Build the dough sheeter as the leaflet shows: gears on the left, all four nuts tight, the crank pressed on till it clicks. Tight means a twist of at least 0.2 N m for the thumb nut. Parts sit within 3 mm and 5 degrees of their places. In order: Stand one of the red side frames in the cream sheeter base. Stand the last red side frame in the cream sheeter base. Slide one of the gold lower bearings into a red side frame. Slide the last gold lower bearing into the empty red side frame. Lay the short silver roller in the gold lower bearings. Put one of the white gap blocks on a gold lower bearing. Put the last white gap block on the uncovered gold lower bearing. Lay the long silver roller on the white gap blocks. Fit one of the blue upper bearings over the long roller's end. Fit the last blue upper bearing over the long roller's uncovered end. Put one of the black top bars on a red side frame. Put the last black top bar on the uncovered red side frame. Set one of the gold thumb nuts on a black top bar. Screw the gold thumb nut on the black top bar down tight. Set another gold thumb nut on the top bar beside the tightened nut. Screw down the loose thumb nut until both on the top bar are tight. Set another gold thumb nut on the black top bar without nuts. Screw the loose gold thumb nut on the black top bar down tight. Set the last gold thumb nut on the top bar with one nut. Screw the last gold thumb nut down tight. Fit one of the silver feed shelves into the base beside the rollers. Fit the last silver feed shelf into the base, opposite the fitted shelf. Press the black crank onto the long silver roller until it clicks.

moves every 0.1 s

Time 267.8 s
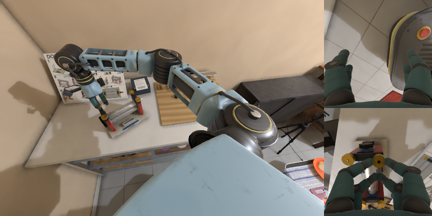C552 R428599333501600499442501582018t518485630i519519630m481503630r481494630e504551333 L440746186500600500572500570112t519566631i519434631m481434631r481566631e446617170 E456552

R501505499
R501505500
R501505500
hold
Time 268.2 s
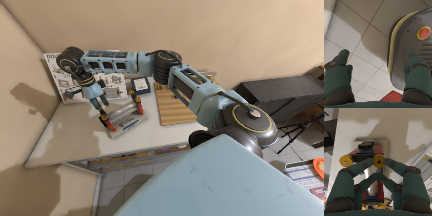C552 R428601333500600499442501582018t518485630i519519630m481503630r481494630e504552333 L440746186500600500572500570112t519566631i519434631m481434631r481566631e446616170 E456552

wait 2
Rt500513495i500478490m500479487r500520488
Rt500502500i500496499m500496499r500504499
Rt500498500i500502500m500502500r500498500
Rt500496500i500503500m500504500r500497500
Rt500492500i500507500m500511500r500489500
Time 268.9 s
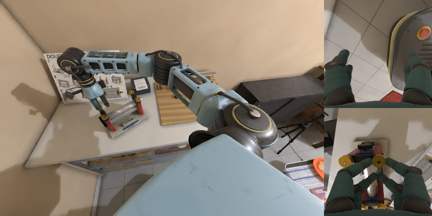C552 R428601333500600499442501582023t518482630i519522630m481506631r481491631e504552334 L440746187500600500572500570112t519566631i519434631m481434631r481566631e446617170 E456552

Rt500490500i500510500m500518500r500485500
Rt500496500i500506500
Rt500500501i500500501r500492500
R504498501i500495501
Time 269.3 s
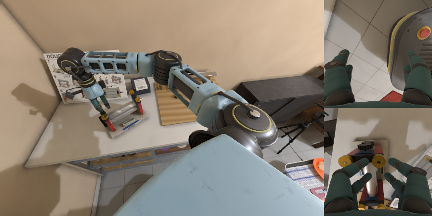C552 R428602333500600499442501582037t518475631i519529631m481523631r481477631e504552334 L440746187500600500572500570112t519566631i519434631m481434631r481566631e446617170 E456552

R510495506
R516493513t500503500i500495500m500498500r500501500
R520494519t500504499i500495499m500493499r500507499
R505496512t500502500i500498500m500498500r500502500
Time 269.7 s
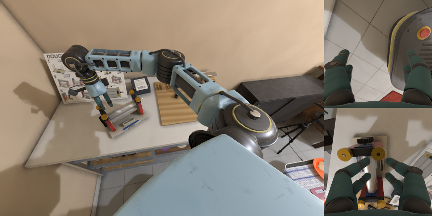C552 R431600336500600499442501582030t518477631i519523631m481523631r481477631e508552336 L440746187500600500572500570112t519566631i519434631m481434631r481566631e446617170 E456552

R466498485
R427499455
R427500442
R456500448m500501500
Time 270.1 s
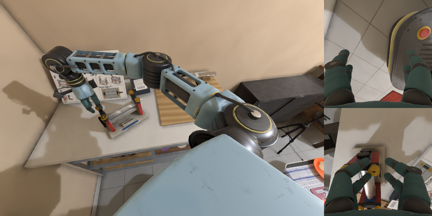C552 R417600329501600498442502581029t518477631i519522631m481521631r481474632e492551325 L440746186500600500572500570112t519566631i519434631m481434631r481566631e445617170 E456552

R514501486
R571500534
R588500560
R563500558
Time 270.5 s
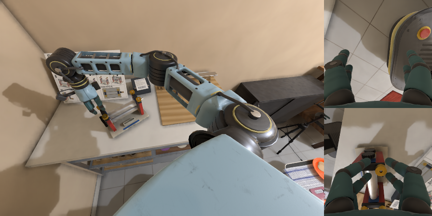C552 R428600332500600500442500581029t518478631i519524632m481524631r481478631e505552334 L441746187500600500572500570112t519566631i519434631m481434631r481566631e447617170 E456552

R509500524
R450499480
R416500446
R431500439
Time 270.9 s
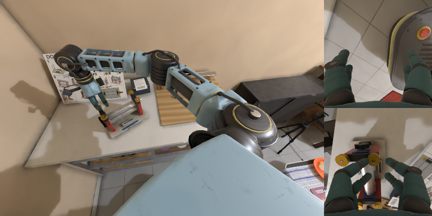C552 R422600333501600498442502581032t518474632i519523631m481522631r481478631e497551329 L440746186500600500572500570112t519566631i519434631m481434631r481566631e445617170 E456552

R471500454
R533500500
R583499544
R583500561
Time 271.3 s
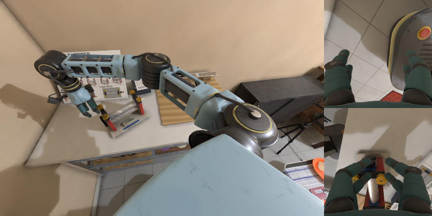C552 R422600328500600500442500581028t518478631i519522631m481526632r481478631e499551331 L441746187500600500572500570112t519566631i519434631m481434631r481566631e447617171 E456552

R550501552
R489500511
R435499468
R416500441
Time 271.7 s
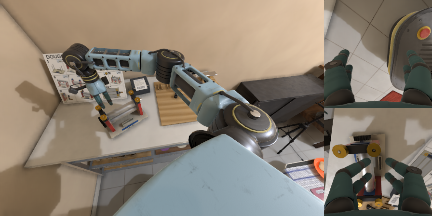C552 R427600336501600499442502582030t518476632i519523631m481523631r481478631e502552332 L440746186500600500572500570112t519566631i519434631m481434631r481566631e445616169 E456552

R440500440
R489500466
R550500515
R588499553
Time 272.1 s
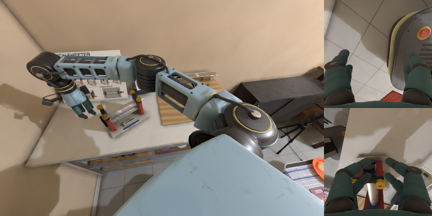C552 R418600325501600500442501581028t518478631i519522631m481522631r481477631e494551327 L441746187500600500572500570112t519566631i519434631m481434631r481566631e447617171 E456552

R575500561
R533500541
R471500497
R423499457
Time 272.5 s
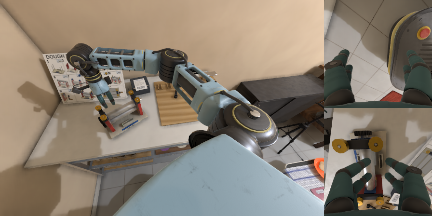C552 R430600338500600499442501582028t518478631i519523631m481523631r481478631e506552335 L439746186500600500572500570112t519566631i519434631m481434631r481566631e445616169 E456552

R422500439
R451499444
R508500480
R567500529
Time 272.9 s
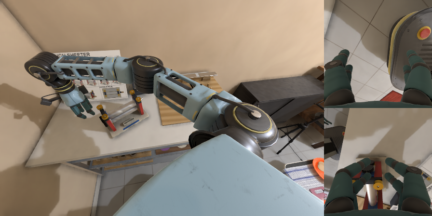C552 R413601324502600499442502581028t518478631i519522631m481522631r481477631e491551323 L441746187500600500572500570112t519566631i519434631m481434631r481566631e447617171 E456552

R589499559
R567500559
R515500529
R455500484
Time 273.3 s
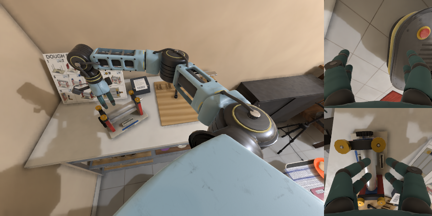C552 R433600338499600499442500582028t518478631i519523631m481523631r481478631e508552336 L439746186500600500572501570112t519566631i519434631m481434631r481566631e445616169 E456552

R416500449
R428499439
R465499451
R527500495
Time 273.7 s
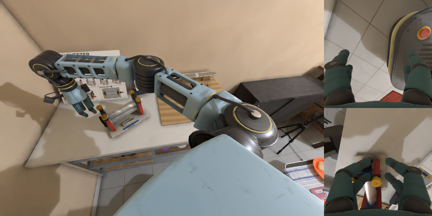C552 R413601324502600499442502581028t518478631i519522631m481522631r481476631e490551322 L441746187500600500572500570112t519566631i519434631m481434631r481566631e447617171 E456552

R580500541t500498500i500502500m500502500r500500499
R583500555r500499500
R550501540
R509501512i500498499
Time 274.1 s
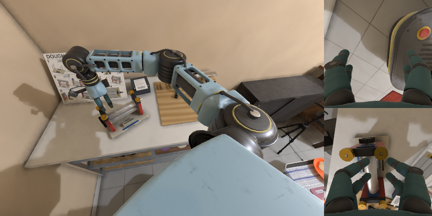C552 R432601335499600499442500582033t518476631i519525632m481525631r481477631e508552335 L440746186500600500572500570112t519566631i519434631m481434631r481566631e445616169 E456552

R482501492m500499500
R479501487
hold
hold
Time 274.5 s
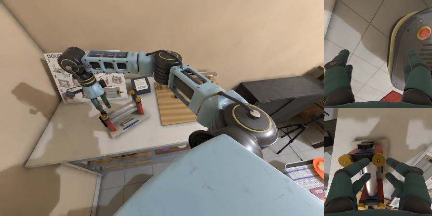C552 R428601334501600499442501582032t518476631i519524631m481524631r481476631e504552334 L441746187500600500572500570112t519566631i519434631m481434631r481566631e446617170 E456552

hold
hold
hold
hold
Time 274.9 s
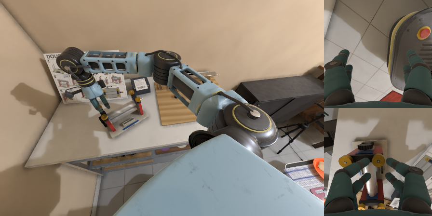C552 R427601333500600499442501582032t518476631i519524631m481524631r481476631e504552333 L440746186500600500572500570112t519566631i519434631m481434631r481566631e446617170 E456552

hold
R514499513t500502500i500498500m500498500r500502500
R519498521t500507498i500492498m500491498r500509498
R491498503t500504499i500496499m500495499r500505499
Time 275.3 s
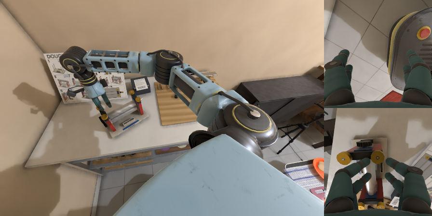C552 R429601335500600499442501582030t518477631i519523631m481523631r481477631e506552335 L440746187500600500572500570112t519566631i519434631m481434631r481566631e446617170 E456552

R448498471t500499500i500500501m500501500r500499500
R426499447t500497501i500503501m500503501
R442499445i500502501m500503501
R488500468
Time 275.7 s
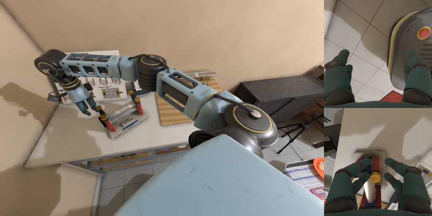C552 R416601328501600498442502581028t518477631i519521631m481521631r481474632e489551322 L440746186500600500572500570112t519566631i519434631m481434631r481566631e445617170 E456552

R550500515
R589499553
R577499561
R534500541
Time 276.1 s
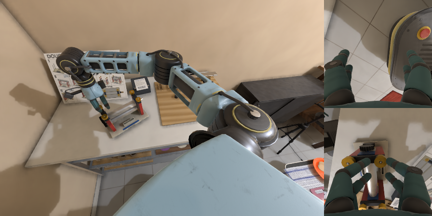C552 R431601334499600500442500582030t518477631i519524632m481523631r481477631e508552335 L440746186500600500572500570112t519566631i519434631m481434631r481566631e446616170 E456552

R471500497
R422500457
R421500440
R450499444t501506499
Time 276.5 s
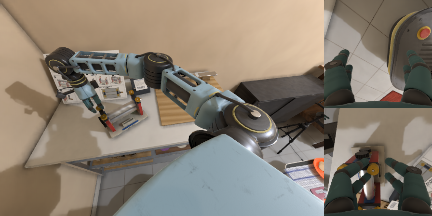C552 R417601330501600498442502581030t518476632i519522631m481523631r481472632e492551326 L440746187500600500572500570112t519566631i519434631m481434631r481566631e445617170 E456552

R508500480
R566499528t500501500
R587499554t500498500i500502500m500502500r500499500
R561500546r500499500
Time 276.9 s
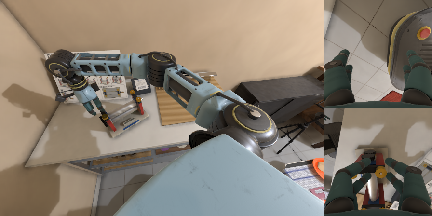C552 R427601331500600500442500581028t519478631i519523631m481525632r481477631e504552333 L441746187500600500572500570112t519566631i519434631m481434631r481566631e447617170 E456552

R520500521
R488501497
R477501489500491499500
R481501493501472500500
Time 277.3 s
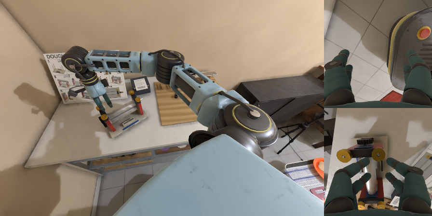C552 R429601335500600499441501581032t519476631i519525631m481524631r481476631e505552334 L440746187500600500572500570112t519566631i519434631m481434631r481566631e446617170 E456552

R489500499500462500500
R496500502500468501500
hold
hold
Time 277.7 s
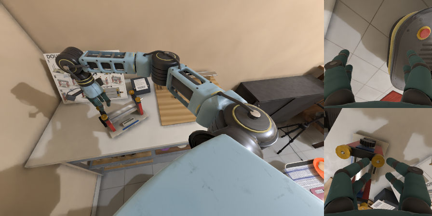C552 R426602334500600499418501557032t519476631i519525631m481524631r481476631e502552332 L440746186500600500572500570112t519566631i519434631m481434631r481566631e446616170 E456552

hold
hold
hold
R501500500t500505500i500494500m500494500r500505500
R501501500
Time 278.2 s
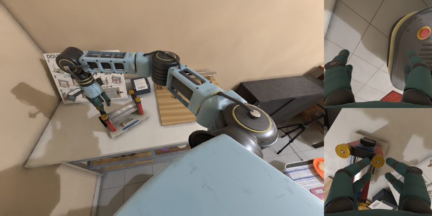C552 R426602335500600499417501555030t519477631i519523631m481523631r481477631e502552333 L440746187500600500572500570112t519566631i519434631m481434631r481566631e446617170 E456552

Rt500505500i500494500m500494500r500505500
Rt500501500i500497500m500494500r500505500
Ri500499500m500494500r500505500
Rm500494499r500505500
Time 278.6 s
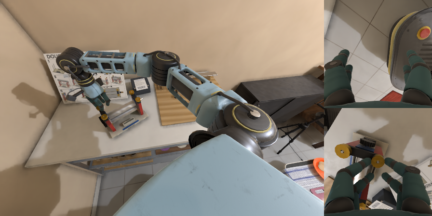C552 R426602335500600499417501555024t519479632i519520632m481515631r481484631e502552333 L440746187500600500572500570112t519566631i519434631m481434631r481566631e446617170 E456552

Rm500494499r500505500
Rm500495500r500505500
Rm500496500r500505500
R502500499500503500500m500496500r500505500
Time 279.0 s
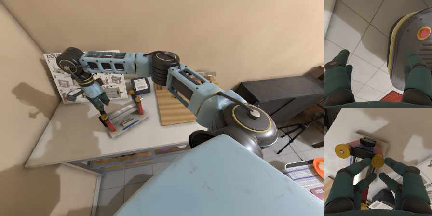C552 R426602335500600499417501555024t519479631i519520632m481509631r481490631e502552333 L440746187500600500572500570112t519566631i519434631m481434631r481566631e446617170 E456552

R504500498500518500500m500495500r500505500
R506500496500535500500r500505500
R507500493500549500500t500506498i500491497m500495497r500506497
R506499492500555500500t500515495i500477491m500482490r500518490
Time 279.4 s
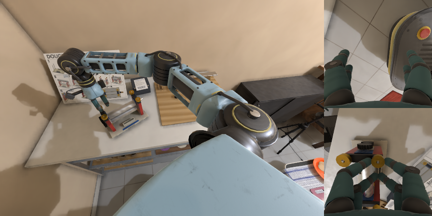C552 R427602333500600499442500581021t519482631i519519631m481506631r481494631e504553333 L440746186500600500572500570112t519566631i519434631m481434631r481566631e446617170 E456552

R505499491500554500500t500522490i500467482m500472480r500529480
R504499491500551500500t500523489i500464480m500470478r500531478
R503499492500548500500t500523489i500464479m500470478
R502499492500547500500
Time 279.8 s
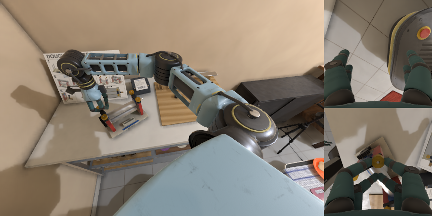C552 R428602331500600500493500600018t518483630i519518631m481505630r481495630e505553334 L440746186500600500572500570112t519566631i519434631m481434631r481566631e446616170 E456552

R501499492500546500500
R500499492500546500500
R499499492499546500500
R498499492499546500500
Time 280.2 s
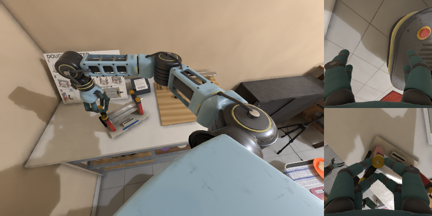C552 R428602329500600500542500591018t518483630i519518631m481505630r481495630e504553334 L440746186500600500572500570112t519566631i519434631m481434631r481566631e446616170 E456552

R497499493500546500500
R497499493500546500500
R496499494500546500500
R496499495500544501500
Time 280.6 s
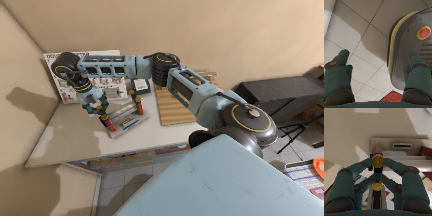C552 R427602327500600500576500565018t518483630i519518631m481505630r481495630e503554333 L440746186500600500572500570112t519566631i519434631m481434631r481566631e446616170 E456552

R497499496500532501500
hold
R500498498500508500500
R501498499
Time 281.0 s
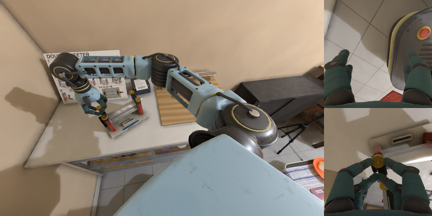C552 R425602326500600500591500540018t518483630i519518631m481505630r481495630e502554332 L440746186500600500572500570112t519566631i519434631m481434631r481566631e446616170 E456552

hold
hold
R500499498500510500500
R498499498500522500500
R496499498500531500500
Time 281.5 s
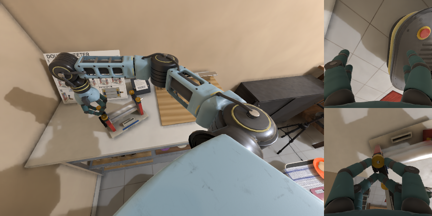C552 R425602326500600500593500536018t518483630i519518631m481505630r481495630e501554332 L440746186500600500572500570112t519566631i519434631m481434631r481566631e446616170 E456552

R496498498500535501500
R495498499500537501500
R495499499500537501500
R495499500500537500500
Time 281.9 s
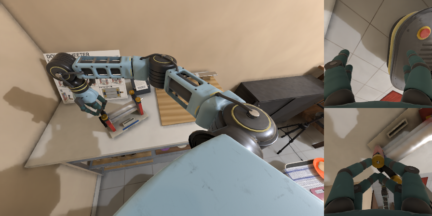C552 R423602326500600500600500495018t518483630i519518631m481505630r481495630e500554331 L440746186500600500572500570112t519566631i519434631m481434631r481566631e446616170 E456552

R496499500501535500500
R497499500501526500500
hold
hold
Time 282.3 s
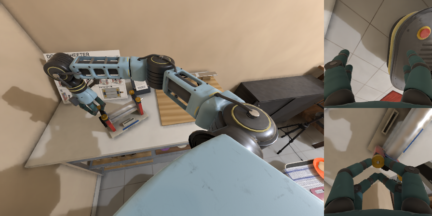C552 R422602326500600501594500466018t518483630i519518631m481505630r481495630e498554330 L440746186500600500572500570112t519566631i519434631m481434631r481566631e446616170 E456552

hold
hold
hold
R499498500500514500500
R497498501500526500500
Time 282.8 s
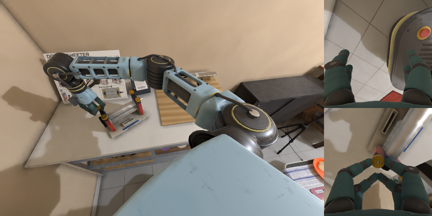C552 R422602326500600501593500463018t518483630i519518631m481505630r481495630e498554329 L440746186500600500572500570112t519566631i519434631m481434631r481566631e446616170 E456552

R496498502500537500500
R496498503500539501500
R497498502500530501500
hold
